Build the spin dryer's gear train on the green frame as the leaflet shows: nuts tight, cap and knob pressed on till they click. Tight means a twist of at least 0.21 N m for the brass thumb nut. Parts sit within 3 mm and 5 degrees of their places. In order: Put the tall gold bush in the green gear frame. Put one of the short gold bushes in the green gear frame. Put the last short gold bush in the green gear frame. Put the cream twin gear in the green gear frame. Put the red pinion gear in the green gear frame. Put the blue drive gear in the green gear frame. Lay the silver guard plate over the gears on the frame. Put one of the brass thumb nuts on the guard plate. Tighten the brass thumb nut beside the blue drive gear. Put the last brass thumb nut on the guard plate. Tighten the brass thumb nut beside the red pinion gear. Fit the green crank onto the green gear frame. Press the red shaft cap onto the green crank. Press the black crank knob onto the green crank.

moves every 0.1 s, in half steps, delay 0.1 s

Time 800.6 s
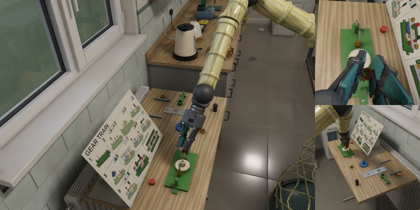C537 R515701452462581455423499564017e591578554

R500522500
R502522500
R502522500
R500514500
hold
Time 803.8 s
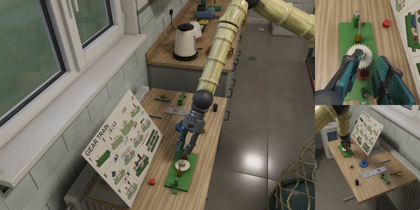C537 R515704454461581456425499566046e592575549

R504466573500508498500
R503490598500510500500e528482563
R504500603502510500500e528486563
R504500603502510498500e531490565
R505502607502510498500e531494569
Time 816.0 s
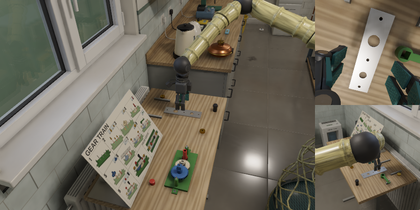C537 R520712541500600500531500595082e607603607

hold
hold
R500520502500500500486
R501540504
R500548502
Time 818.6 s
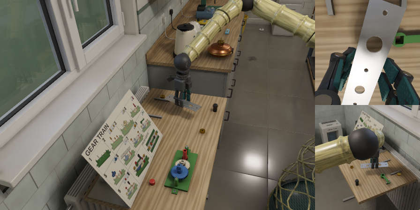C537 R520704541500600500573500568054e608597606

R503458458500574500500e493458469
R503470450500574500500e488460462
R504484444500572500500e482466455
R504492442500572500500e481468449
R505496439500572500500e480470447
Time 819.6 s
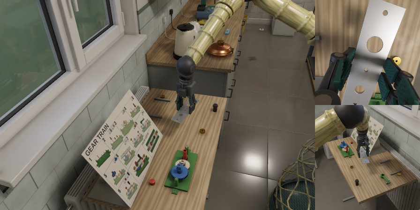C537 R522697510500600500577500437054e600578578

R499496439500574500500e485472430
R499498439500572500500e486472427
R497498439500572500500e488474425
R495498442500574500500e491476422
R495498440500574500500e493478420
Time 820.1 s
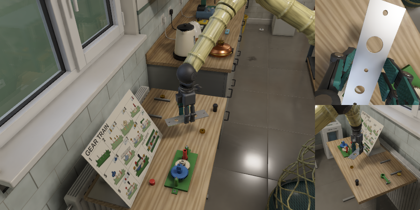C537 R521697493500600500517500401054e596570557

R495498440500574500500e493480420
R493498440500574500500e494482417
R492500442500572500500e498486416
R491500441500574502500e500488414
R489498441500574502500e500490414
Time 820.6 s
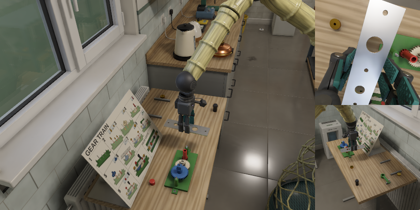C537 R520697478501600500454500411054e595566538

R489498439500574500500e502494414
R489500441500572500500e502500416
R487502441500574500500e504502415
R487502441500574500500e506506415
R487502441502572502500e509508418
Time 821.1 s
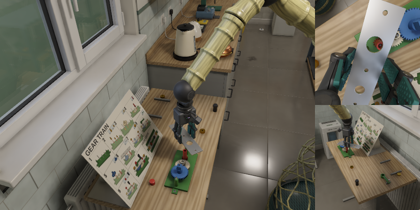C537 R517697462501600499407500464054e596565514

R485500442500566502500e510510422
R486500446500558502500e507514429
R488500447500550500500
R490500453500540500500e500518461
R490500461500526502500e493518485
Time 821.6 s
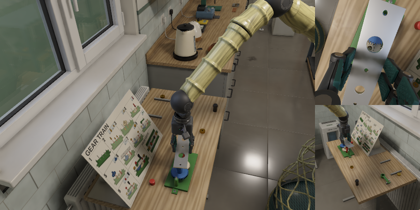C537 R513698445501600500403500524054e598570492

R492502471500516502500e494516491
R497510484498508500500e494512491
R501518494e495510495
R500518500e493510497
R500516502500500500500e496510499
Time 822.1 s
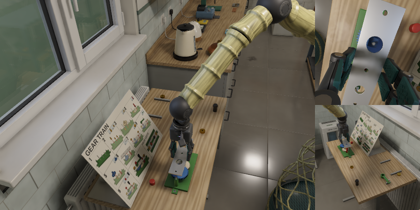C537 R512702441500600500405500531054e596574490

R500508500e498506498
Re500502498
hold
hold
R502500500
R502504500
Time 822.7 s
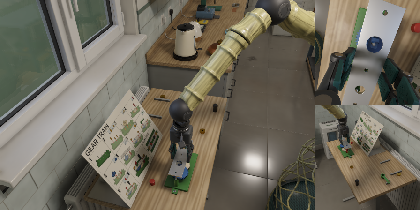C537 R512703441500600500405500531054e596575490

R504506499
R502508500
R500510498
R500510498
R502510500
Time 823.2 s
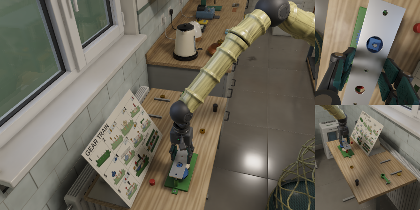C537 R512706440500600500405500531054e595576489

R502510500
R500510500
R500508500
R500508500
R500510502
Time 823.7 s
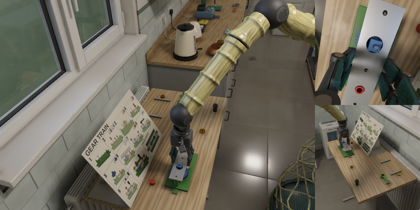C537 R512709440500600500405500531054e595578488

R500510502
R500510500
R502508500
R502504500
hold
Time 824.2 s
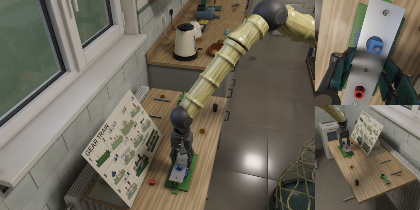C537 R512711440500600500405500531054e594579488

hold
R500500500500500500510
R500500500500500500507
hold
hold
hold
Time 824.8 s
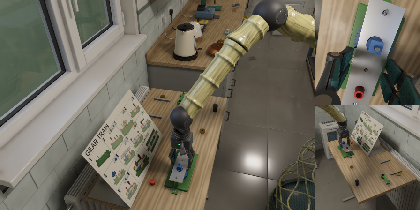C537 R512712440500600500405500531061e594580488

hold
R500478500497508505500e505482511
R500456502492514508495e516458519
R506438511488520511500e528438525
R513436524485526514500
R525456550483528514500
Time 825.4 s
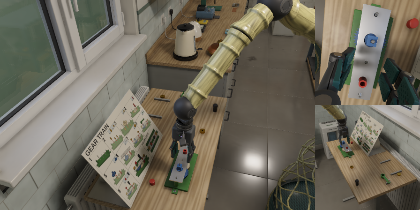C537 R513700443491599492411496545056e600567494

R536484572483528514500
R540496581483530514500
R541498583483530514500
R542498581483528516500
R542500579483528516500
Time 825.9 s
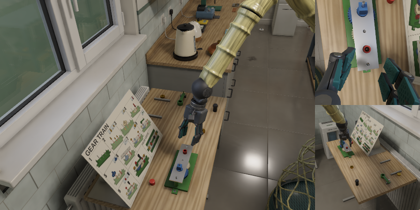C537 R524698465473594480428494569056e608551510

R540500581485528514500
R540500581485528514500
R540500579483530514500
R540508579485528514500e509496596
R537526576488522511500e495514597
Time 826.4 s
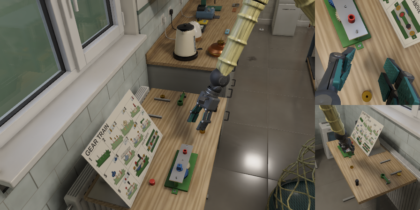C537 R535698487454585475450498587056e612545533

R533544568492516508500
R524548546
R516544525
R508526510
R503508503
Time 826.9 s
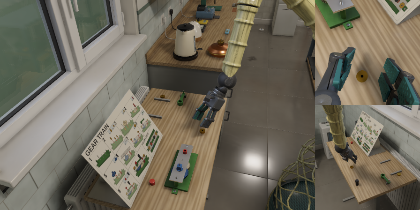C537 R540709499449582475457500590056e607553549

hold
hold
R502518498500500500486
R502538498
R500546500
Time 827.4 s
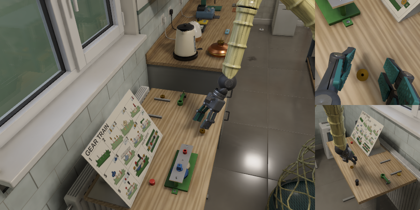C537 R541713499449582476457500590043e604556549

R500542500
R502530500
R502522498e487518495
hold
hold
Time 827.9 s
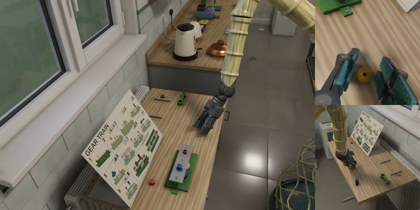C537 R541721499449582475457500590042e600563550

hold
R502500502500500500475
hold
hold
R500500498
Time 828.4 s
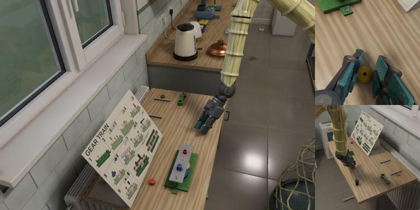C537 R541721499449582475457500590027e600563549

hold
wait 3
R500474500500492500500
R500448498500484500500
R498430490500476500500
R491428475500472500500
